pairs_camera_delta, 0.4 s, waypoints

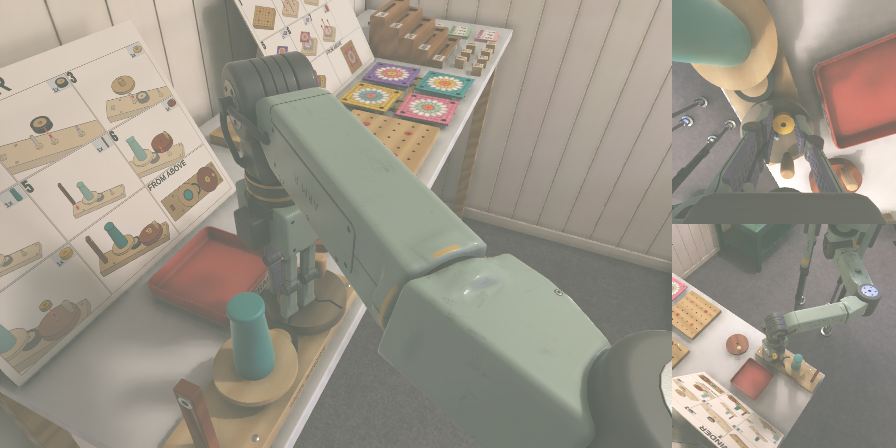R -59 78 568, -1 77 64, -69 -47 55, 25. Camera 485, 1 -77 -64

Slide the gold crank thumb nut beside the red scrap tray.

position x=-14 y=-8 z=-7 rotation rx=+0.0 ry=+0.0 rz=-0.1 grip=-8
